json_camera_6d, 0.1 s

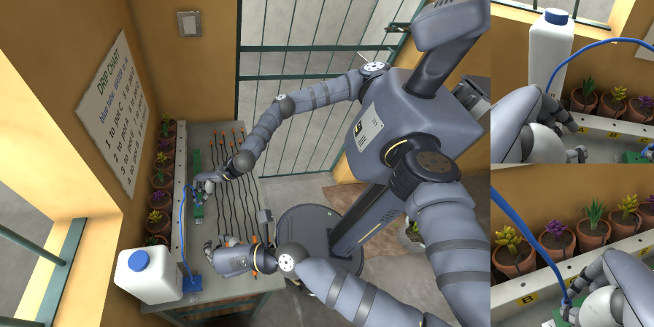R -163 129 761, -33 91 26, -85 -41 34, 1, tips 13 36 124, 16 58 126, 7 45 63, -10 43 56, -22 42 50. L -78 206 584, -41 -7 91, 86 -35 36, 9, tips 15 -30 124, 16 -64 125, 6 -44 74, -10 -41 66, -22 -39 59. Base. Camera 751, 6 -66 -75
{"right": {"position": [-0.163, 0.129, 0.761], "rotation": [-0.413, 0.103, -0.905, -0.848, -0.406, 0.340], "gripper": 0.001, "thumb": [0.013, 0.036, 0.124], "index": [0.016, 0.058, 0.126], "middle": [0.007, 0.045, 0.063], "ring": [-0.010, 0.043, 0.056], "little": [-0.022, 0.042, 0.050]}, "left": {"position": [-0.078, 0.206, 0.584], "rotation": [-0.291, -0.936, -0.198, 0.865, -0.346, 0.365], "gripper": 0.009, "thumb": [0.015, -0.030, 0.124], "index": [0.016, -0.064, 0.125], "middle": [0.006, -0.044, 0.074], "ring": [-0.010, -0.041, 0.066], "little": [-0.022, -0.039, 0.059]}, "base": [0.000, 0.000, 0.000]}

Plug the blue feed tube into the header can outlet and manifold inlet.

{"right": {"position": [-0.163, 0.134, 0.765], "rotation": [-0.384, 0.082, -0.920, -0.842, -0.441, 0.311], "gripper": 0.000, "thumb": [0.019, 0.051, 0.119], "index": [0.019, 0.044, 0.121], "middle": [0.006, 0.045, 0.063], "ring": [-0.011, 0.043, 0.056], "little": [-0.021, 0.041, 0.051]}, "left": {"position": [-0.078, 0.199, 0.592], "rotation": [-0.258, -0.944, -0.206, 0.886, -0.316, 0.340], "gripper": 0.009, "thumb": [0.015, -0.030, 0.124], "index": [0.016, -0.064, 0.125], "middle": [0.006, -0.043, 0.074], "ring": [-0.010, -0.041, 0.065], "little": [-0.021, -0.039, 0.059]}, "base": [0.000, 0.000, 0.000]}
